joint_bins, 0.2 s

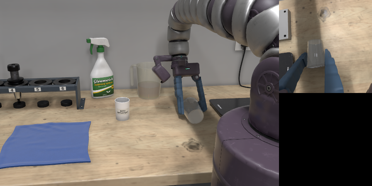R joints -16 29 8 3 -1 35 -1, 592 50 28, -44 -1 -90, -1 100 0, 69. Torso joints 328. Camera -405 329 487, 93 -10 -35, -11 -99 0

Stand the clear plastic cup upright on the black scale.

127 120 130 138 122 118 128 139 128
